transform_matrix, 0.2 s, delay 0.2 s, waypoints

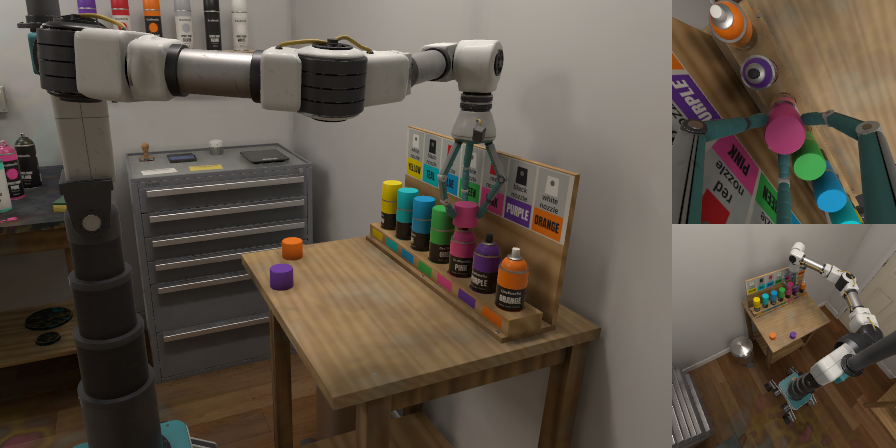R 704 -293 1034, 0 0 -100, -49 87 0, 44, tips 0 -28 199, 25 15 199, -25 14 199. Base. Camera 50 -1131 1364, 38 87 -33, 92 -40 1
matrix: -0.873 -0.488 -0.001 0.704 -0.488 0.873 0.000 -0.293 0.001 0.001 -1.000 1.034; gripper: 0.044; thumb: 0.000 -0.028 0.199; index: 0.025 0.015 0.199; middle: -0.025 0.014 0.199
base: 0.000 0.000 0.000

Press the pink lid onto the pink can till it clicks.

matrix: -0.873 -0.488 -0.006 0.705 -0.488 0.873 0.000 -0.292 0.005 0.003 -1.000 0.997; gripper: 0.029; thumb: 0.000 -0.013 0.196; index: 0.004 0.002 0.192; middle: -0.003 0.003 0.192
